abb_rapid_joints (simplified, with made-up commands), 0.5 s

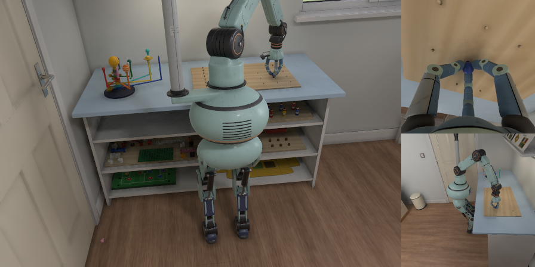R joints 42 47 96 9 32 -40, 376 -361 816, 1 0 -100, 99 -17 1, 16, tips 0 -16 146, 15 8 146, -13 8 146. Torso joints 291. Base. Camera -1275 254 1536, 84 -9 -54, -14 -99 -5
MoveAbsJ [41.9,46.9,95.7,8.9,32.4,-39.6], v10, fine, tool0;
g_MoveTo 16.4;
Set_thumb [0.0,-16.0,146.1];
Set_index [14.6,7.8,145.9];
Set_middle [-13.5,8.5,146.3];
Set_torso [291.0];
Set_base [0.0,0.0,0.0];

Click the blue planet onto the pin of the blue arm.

MoveAbsJ [42.1,45.1,96.2,8.6,33.7,-39.4], v30, fine, tool0;
g_MoveTo 1.4;
Set_thumb [0.0,-1.2,139.1];
Set_index [-3.2,-1.8,135.3];
Set_middle [4.7,-3.5,134.6];
